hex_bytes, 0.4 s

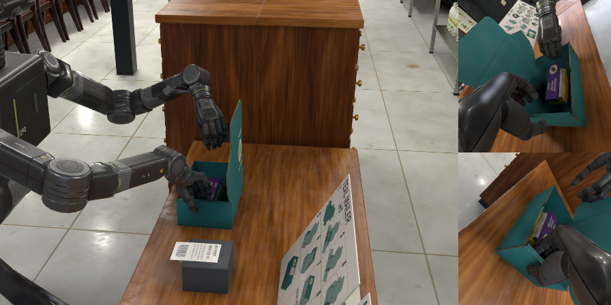R -100 868 1471, 31 95 -4, 12 0 99, 4, tips 14 34 124, 19 53 125, 4 53 124, -13 53 121, -29 51 109. L -69 784 1714, 11 98 -18, -30 20 93, 41, tips 15 -20 124, 21 -75 125, 4 -76 125, -13 -77 122, -27 -78 109. Base. Camera 929, 0 43 90, 100 0 0

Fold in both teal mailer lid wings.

800800800800800800FFF80080080080080080080080080080080080080F8088077EE7E089A7516ACB6492580280C80180080080080080E7FF80180D7F480180F800800800800
